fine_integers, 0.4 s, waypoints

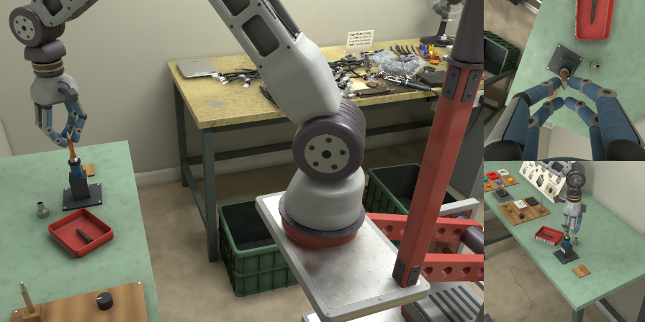R 787 -328 163, 0 0 -100, 86 51 1, 9, tips 18 -12 147, 18 13 147, -18 7 146, -18 -8 146. Camera 665 598 613, -27 -81 -52, -95 31 0
78708,-32796,16325,15471,27307,68,891,1816,-1187,14705,1842,1304,14708,-1842,700,14625,-1842,-845,14611

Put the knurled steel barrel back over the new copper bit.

78775,-32763,18876,15470,27304,65,1725,1817,-1634,14693,1842,1648,14706,-1842,1500,14622,-1842,-1526,14702
